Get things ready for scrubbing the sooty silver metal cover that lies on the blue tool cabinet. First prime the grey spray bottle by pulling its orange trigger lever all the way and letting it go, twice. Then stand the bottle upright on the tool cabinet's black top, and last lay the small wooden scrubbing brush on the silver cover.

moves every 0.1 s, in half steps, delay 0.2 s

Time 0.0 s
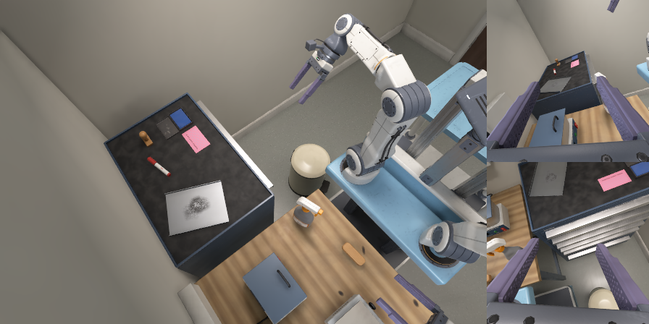C563 R530699415442573465474524594080e592653368 L576702263434507574572532561080e638657273

hold
R500496500 L500496500
R500486500e500486500 L500486500e500486500
R500472500e500472500 L500472500e500472500
R500458500e500456500 L500456500e500456500
R500444500e500448500 L500444500e501448502
R500434500e500444500 L500434500e502442506
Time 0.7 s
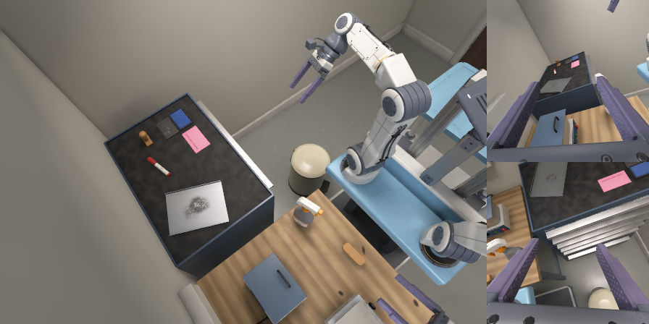C563 R530696415442573465474524594080e592650368 L576699263433507574572532561080e638653273

R500434500e500444500 L500434500e501442504
R500438500e500444500 L500438500e501442504
R500442500e500444500 L500442500e500444500
R500444500e500444500 L500444500e500444500
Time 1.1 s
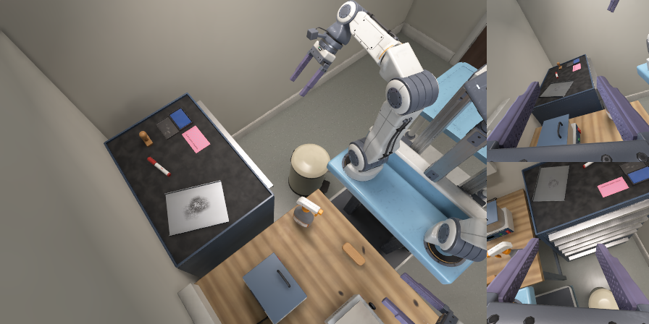C563 R530686415442573465474524594080e592641368 L576689262433507574572532561080e639644274

R500444500e500444500 L500444500e500444500
R500444500e500444500 L500444500e500444500
R500444500e500444500 L500444500e500444500
R501444502e500444500 L500444500e500444500
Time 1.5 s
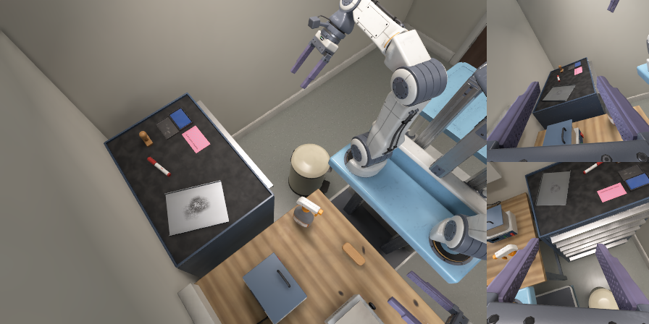C563 R530677415442573465474524594080e592632368 L576680262433507574572532561080e639635274

R501444502e500444500 L500444500e500444500
R500444500e500444500 L500444500e500444500
R500446500e500444500 L501446502e500444500
R500452500e500444500 L500452500e499444496
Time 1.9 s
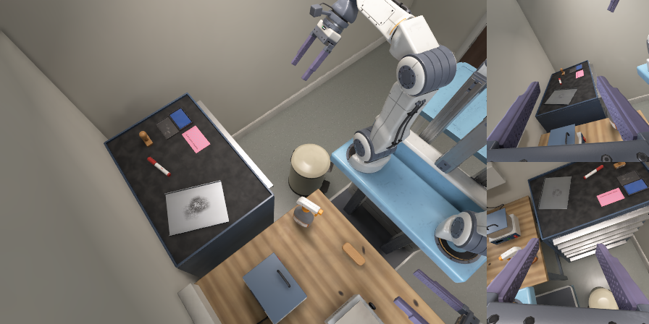C563 R530668415442573465474524594080e592623368 L576671262433507574572532561080e639626274

R500462500e500446500 L500462500e497448492
R500474500 L500476500
hold
hold
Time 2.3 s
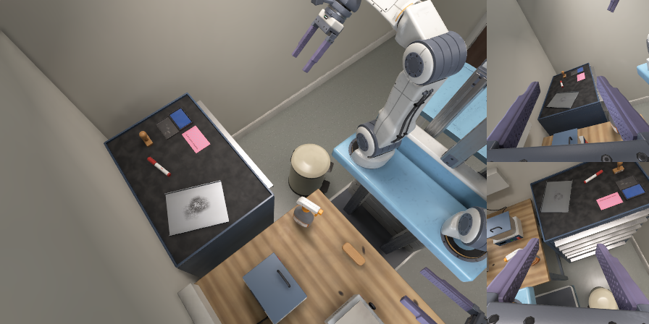C563 R530661415442573465474524594080e592614368 L576664263434507574572532561080e638618273

R500498500
hold
hold
R498510490501492502500 L496508506499500498497
R498524477499482503500 L491520510499500496494
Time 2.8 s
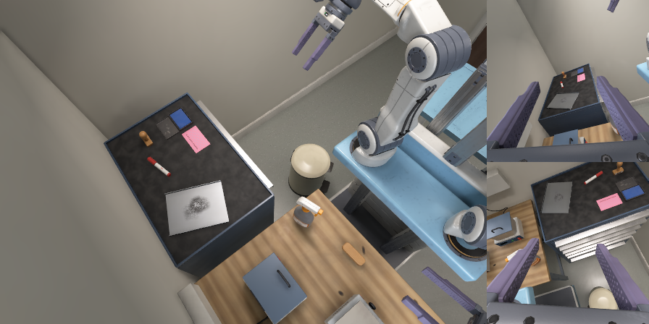C563 R530660415442573465474524594080e592614368 L576663263434507574572532561080e638618273

R495540462498470505500 L485532516497500492500
R494552449498460505500 L482540519497498491494
R494560443498454507500 L479548525496498489500
R495564438498452507500 L476556528496498489495
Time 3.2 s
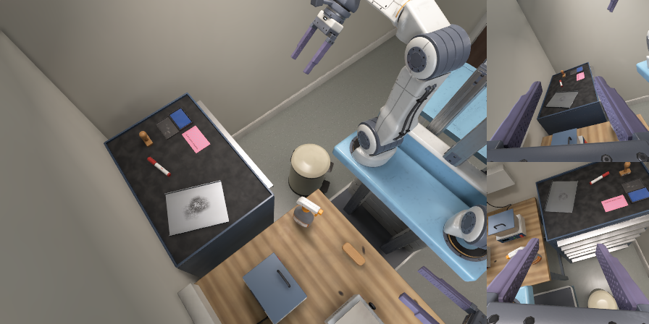C563 R530664411444572459464524590080e592614370 L575666264434509574573531561068e637618273

R495566438496450508500 L473562531495500487500
R496566436496450508500 L472566534495500485494
R496566436496450508500 L470568534495500485500
R496566437496450508500 L471570536495498485494
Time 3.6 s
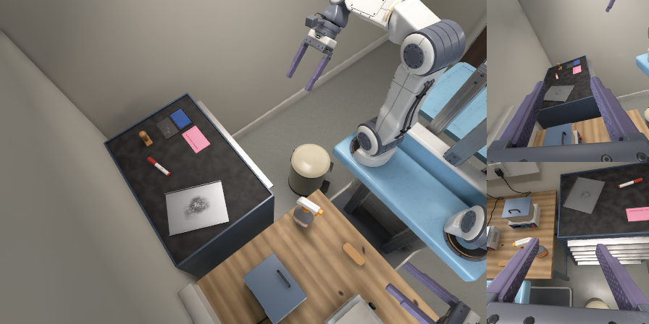C563 R529674401455569444441523577080e590614374 L571675269434515574574528561057e635618273

R496568437498450507500 L472570534495498485500
R499568439499450509500 L472570534495498485495
R499568439499450509500 L472570534495500485500
R499566439496450508500 L472570536495500485494
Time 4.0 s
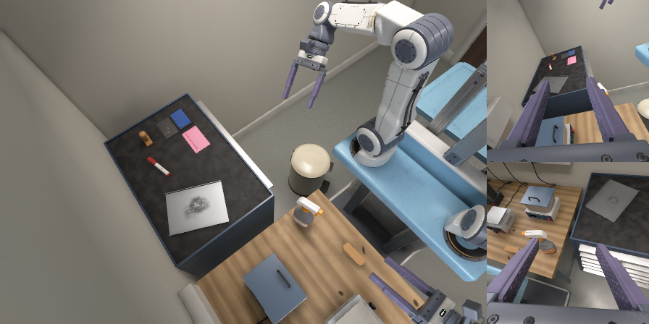C563 R528685391469567432421522557080e585614379 L566686274435522573576523561046e632619272

R498566441496450508500 L472568536495500485500
R498566441496450508500 L472568536495498485494
R498568441496450508500 L472568536495498485500
R498568441496450508500 L472568534495498485495
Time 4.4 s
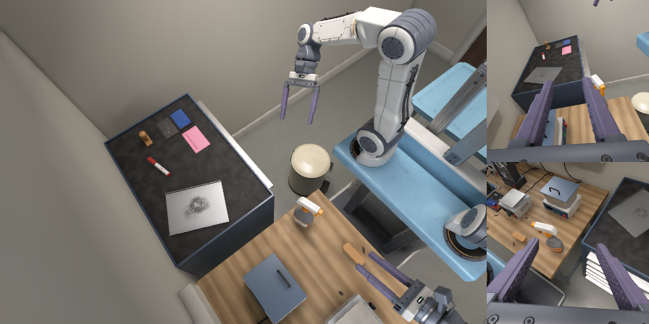C563 R528696382486565425407518533080e578616385 L561697280437530572578519560034e627620270

R499568443499450509500 L472570534494500483500
R499568443499450509500 L472570534494500483494
R499568443499450509500 L472570534495498485500
R497568446496450508500 L472568536493498486494
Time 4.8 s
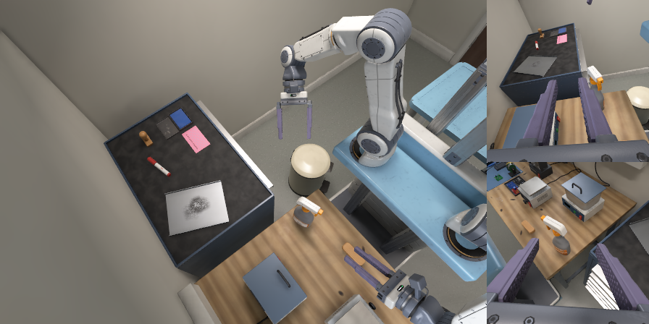C563 R527707372505563423401514506080e567619388 L557708286440537571579514560023e621623269

R497568446496450508500 L472568536493498486500
R497568446496450508500 L472568536495500485495
R499568445498452507500 L472570536495500485500
R497568446499452509500 L472570534495498485496
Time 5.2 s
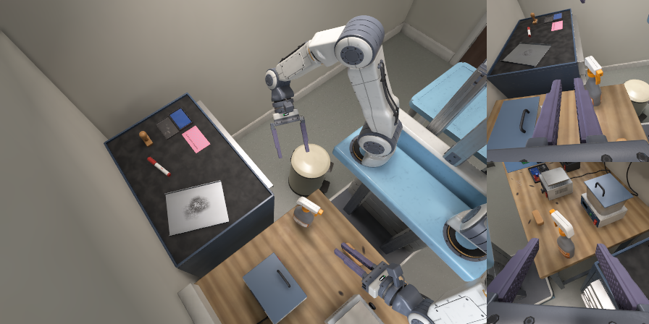C563 R527718363524563426403510478080e554625388 L552719291442544569579510560012e613626269

R498568448497450510500 L474568533495498485500
R496568448497450510500 L476564532495498485500
R497568450496452508500 L479558529495500487500
R497566452498454507500 L480552526496500489494
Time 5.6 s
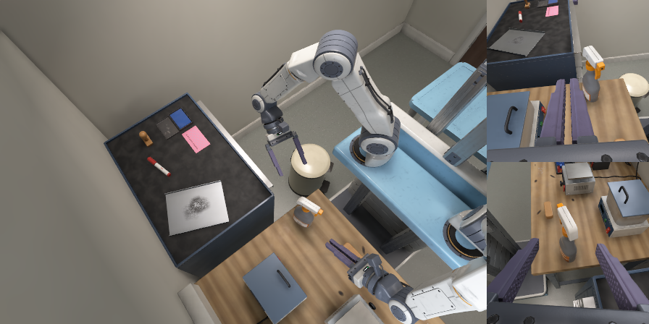C563 R526729355540563434413505452080e542631384 L548731297446551567579504561006e604631269

R498558458498460507500 L485546523497500491500
R498548465498466505500 L488538519497498491500
R498530477499478504500 L492524513
hold
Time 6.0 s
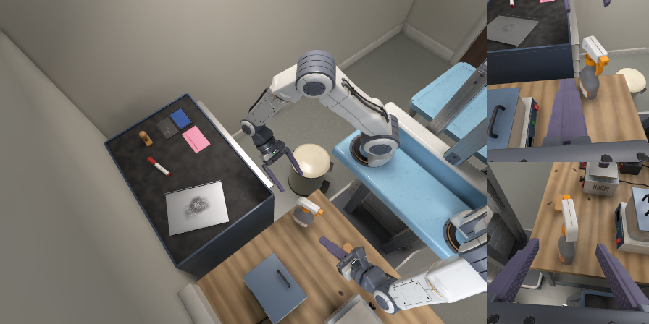C563 R526739347553564445427501431080e533639377 L545739301450556566580501560000e598635271

hold
hold
L500500500
hold
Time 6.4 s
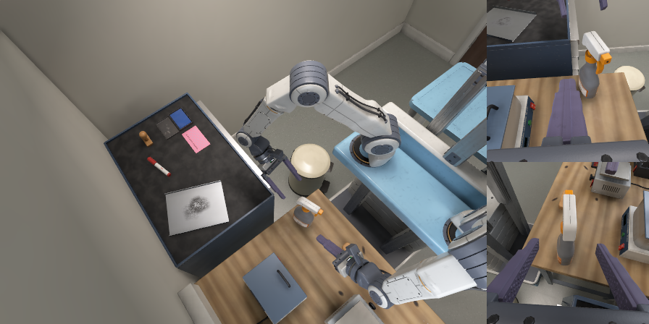C563 R525742345556565449432500426080e531640375 L544741302450557565579499561000e597635271

R506506494500500500497 L500500500
R516520486
R530536472498498501496
R541550460
R551558452498498501496
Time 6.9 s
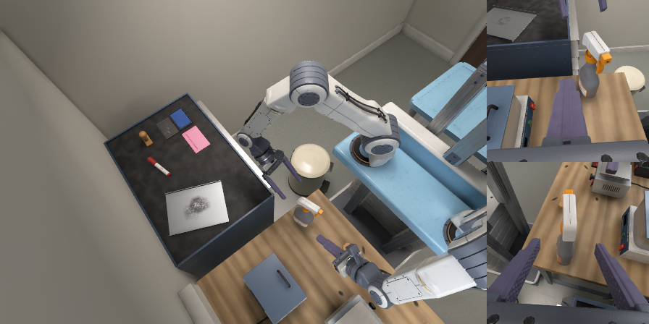C563 R527744344556565449432500426073e530641374 L544741302450557565579499561000e597635271

R554562450500498500500
R554560455
R550554461
R540544469
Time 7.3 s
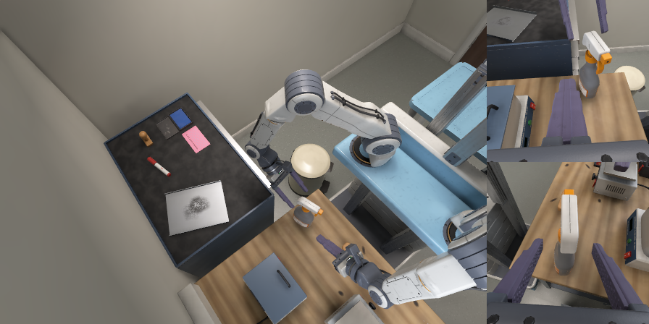C563 R534753336557565449433500425069e527645369 L544741302450557565579499561000e597635271

R532534476
R522524484
hold
hold
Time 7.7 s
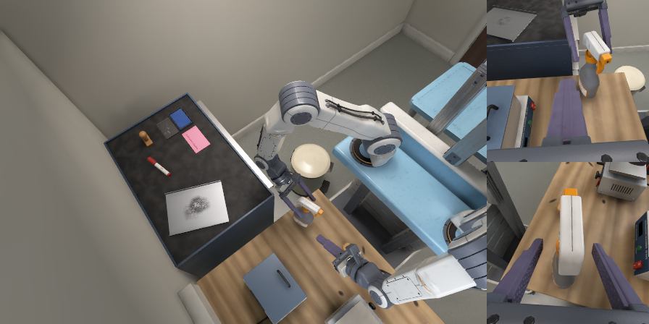C563 R541760331557565449434500425069e524648365 L544741302450557565579500561000e597635271

hold
R500500500500500500460
R500500500500500500460
R500500500500500500460
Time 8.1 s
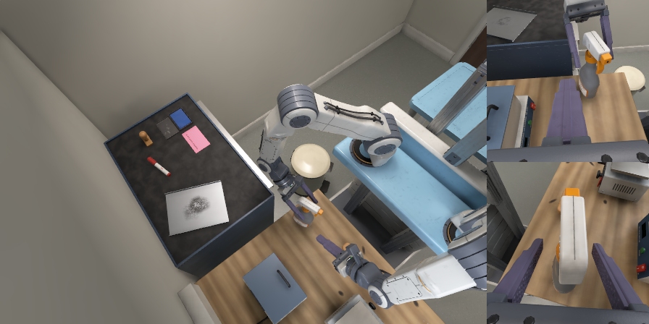C563 R542761331557565449434500425067e524649364 L544741302450557565579500561000e597635271

R500500500500500500464
hold
hold
R495492498500502500500 L496502506
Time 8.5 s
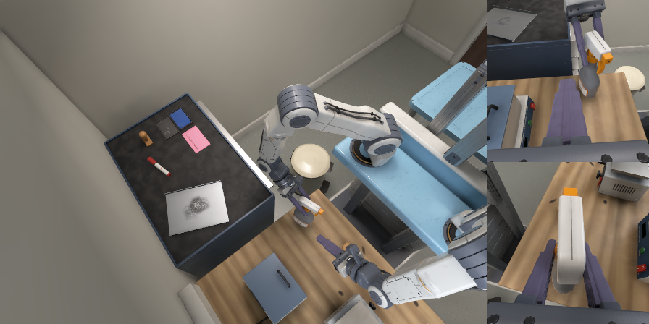C563 R542761330557565449434500425033e524649364 L544741302450557565579499561000e597635271

R488480496500506500500 L488506515
R475464494500512500500 L478510527
R461452491500516500500 L469514539
R447444489500518500500 L463516545
R436444489500520500500 L463518550
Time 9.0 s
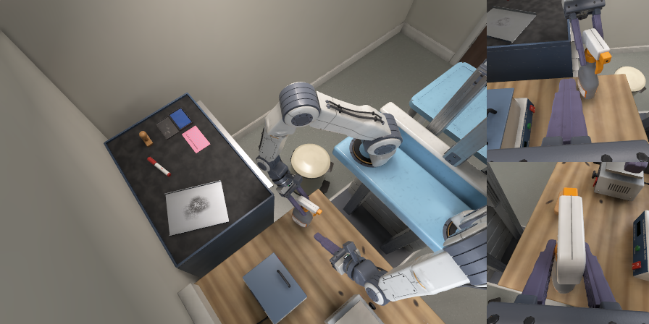C563 R539757330554565447430500429033e526646365 L541743306450557565579499561000e594636273

R435448490500520500500 L464516547
R437456491500518500500 L469516543
R450468492498514501500 L476512532
R470480494 L486506520
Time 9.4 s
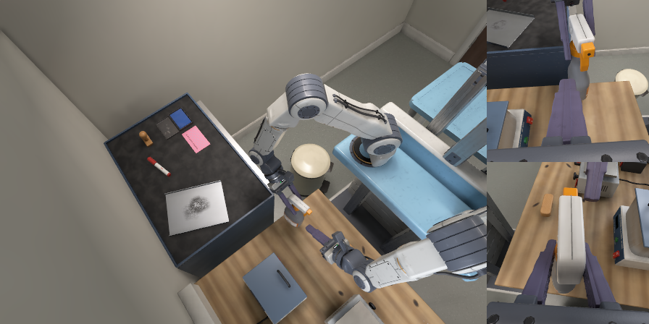C563 R529749328548565442423500437033e530642367 L535746313450557565579499561000e589639278

hold
hold
hold
hold
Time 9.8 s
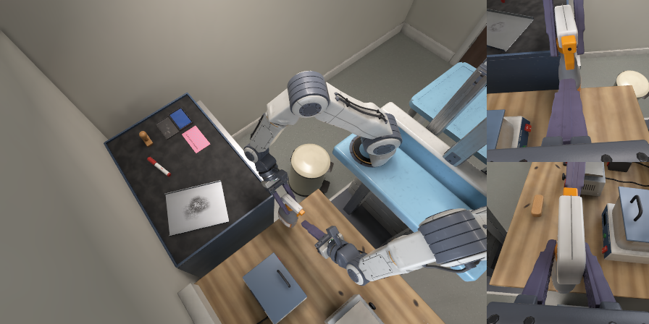C563 R525747327546565439421500439033e530641368 L534746316450557565579499561000e588640280

L495500510500492500500
L490500519500486500500
L487500528500486500500
L486500531
L484500531
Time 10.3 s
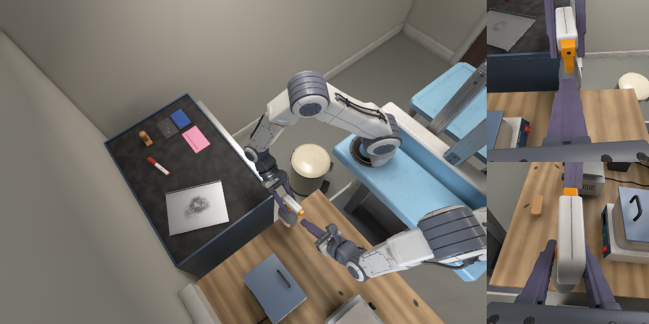C563 R525747327546565439420500439033e530641368 L532746318447557562576499565000e588640283

L481500530
L478500527
R504496499499500498500 L474498529
L472498529
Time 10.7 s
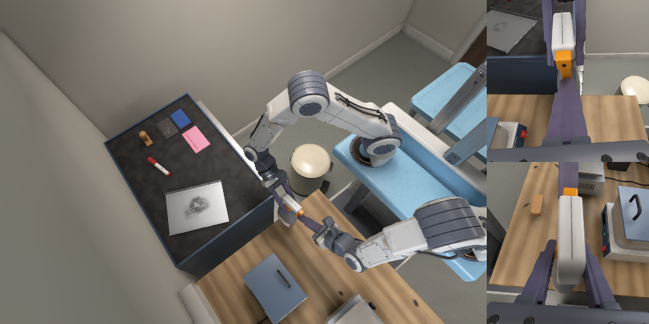C563 R524747328546565439420499439033e530641368 L530747322446558561575499566000e587640287

L474496529
R507502495 L477494523501500504500
L482492519
hold
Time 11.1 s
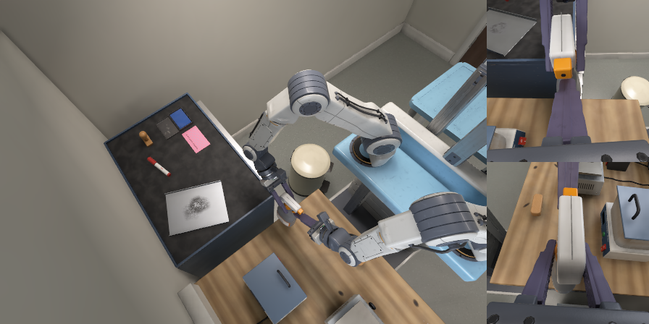C563 R523747328545566440420499440033e530641368 L528748325447559561575499567000e586641289

hold
hold
hold
L500492500
L512490487
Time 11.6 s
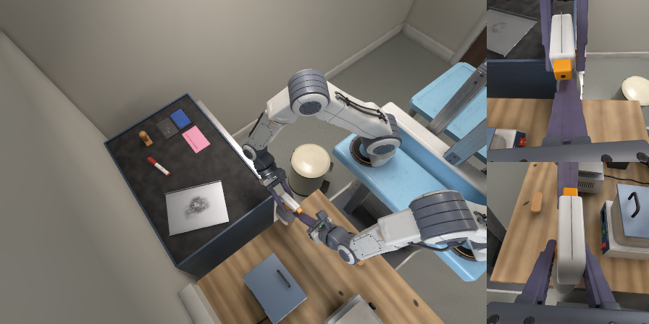C563 R523747329545566440420499440033e530641369 L527748326446559560574499567000e586641290

L523492475
L527492469
L522492473
L517496481
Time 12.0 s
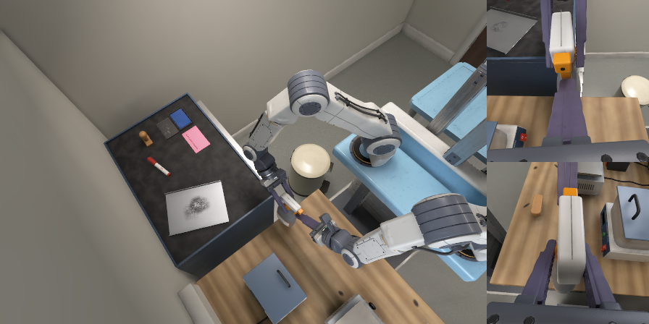C563 R524747328546565439420500440033e530641368 L530747322446558561575500567000e587640287

L509498490
L499500503
L488500513
L478500523
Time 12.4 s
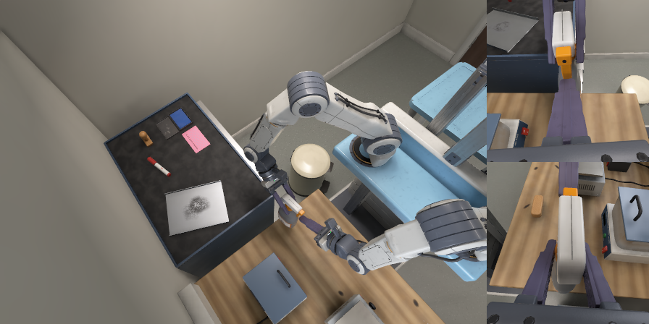C563 R525747327546565439420500439033e530641368 L532746320446557561575500567000e587639285

L476500528
L473498531
L473498531
L474496529
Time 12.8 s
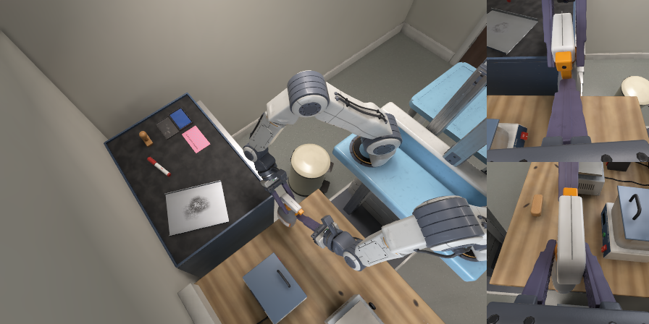C563 R524747328546565439420500440033e530641368 L529747323446558561575500567000e586640288

L477494523
L482492519
hold
hold
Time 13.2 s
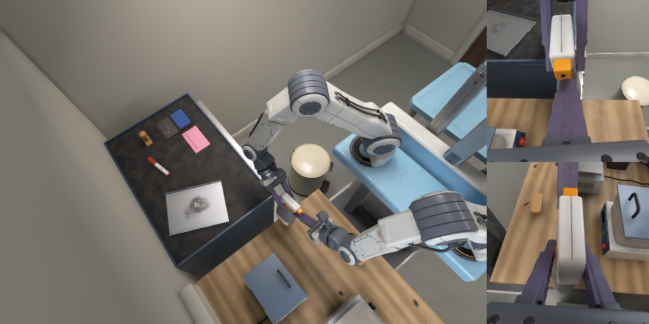C563 R523747329545566440420499440033e530641368 L527748325446559560574499567000e586641290

hold
L495492504
R515500488 L504492494
L518492479
R510498492499500498500 L531490463
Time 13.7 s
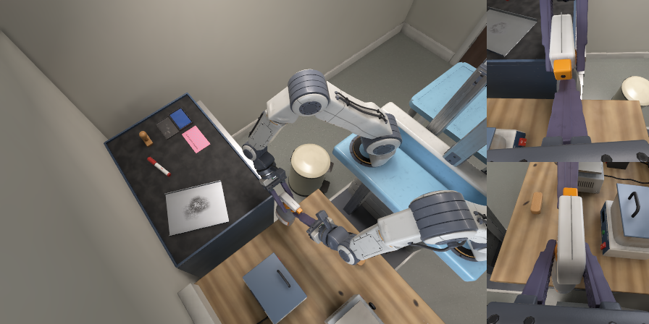C563 R523747329545566440420499440033e530641368 L527748325446559560574500567000e586640289

R501478496499506498500 L543486448502500506500
R493452498500516500500 L551482435502500506510
R479418506500528500500 L554480421503498508509
R470396511500538500500 L548472410503496508521
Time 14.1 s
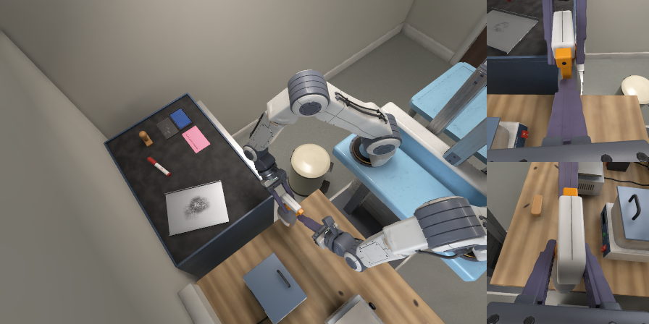C563 R524745327545565439419500441033e532639368 L532746319445557561575500567000e588639283

R457390518500544500500 L532470401502496510500
R445398524500546500500 L512468393502496510537
R424420536500548500500 L493468386502496510500
R406444547498548501500 L478468380502496510521
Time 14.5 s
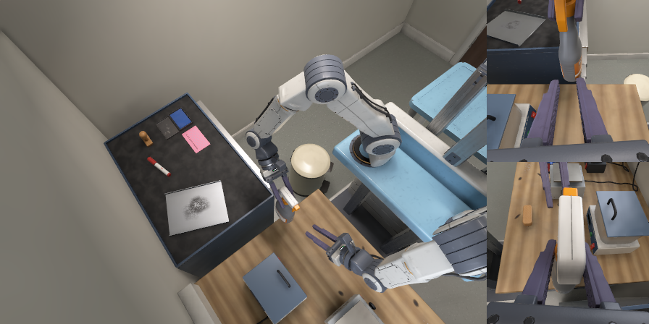C563 R519730329532565431409500459033e544629373 L539742305442554561573503568039e595636272

R390468559498550501500 L472470381502496510500
R380484567500550500500 L471472385502496510512
R373494572500550500500 L476474398501496508500
R369496573500550500500 L480480416500496506500
